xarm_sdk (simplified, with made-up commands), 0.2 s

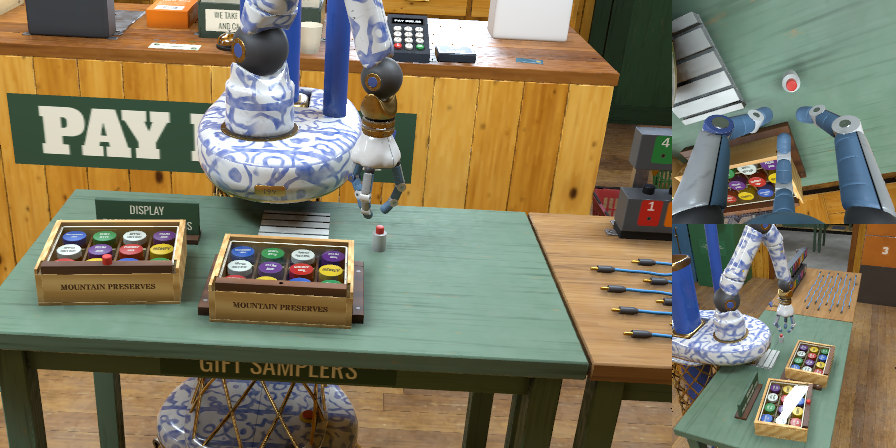R 247 234 104, -1 0 -100, 74 67 -1, 31, tips 0 -24 146, 21 12 147, -20 12 146. Base. Camera 1708 170 760, -90 0 -43, -2 100 4
arm.set_servo_cartesian([247.5, 233.8, 103.8, -179.4, -0.1, 132.4])
arm.set_gripper_position(188)
arm.move_thumb(0.0, -23.6, 146.4)
arm.move_index(21.0, 12.3, 146.7)
arm.move_middle(-20.2, 11.6, 146.3)
base.move(0.0, 0.0, 0.0)

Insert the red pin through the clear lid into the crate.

arm.set_servo_cartesian([224.3, 247.2, 96.9, -179.3, -0.3, 136.3])
arm.set_gripper_position(189)
arm.move_thumb(0.0, -23.7, 146.4)
arm.move_index(21.2, 11.7, 146.0)
arm.move_middle(-20.7, 11.9, 146.3)
base.move(0.0, 0.1, 0.0)
